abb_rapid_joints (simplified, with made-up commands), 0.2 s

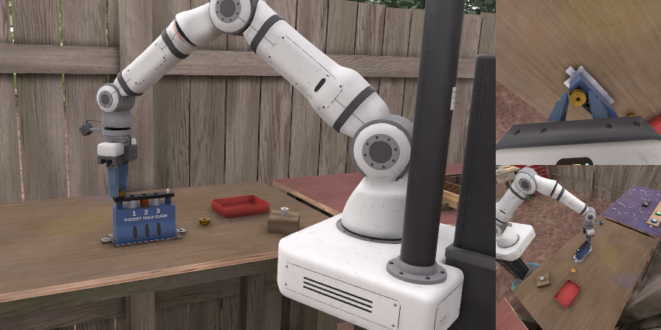R joints -16 46 81 0 53 168, 665 170 133, -1 0 -100, 45 -89 -1, 37. Torso joints 554. Base. Camera -349 886 469, 63 -75 -21, -76 -65 3
MoveAbsJ [-15.6,46.4,81.5,0.2,52.7,168.4], v10, fine, tool0;
g_MoveTo 37.1;
Set_torso [554.4];
Set_base [0.0,0.0,0.0];

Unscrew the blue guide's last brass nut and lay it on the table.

MoveAbsJ [-15.5,46.3,81.5,0.3,52.8,168.3], v10, fine, tool0;
g_MoveTo 16.0;
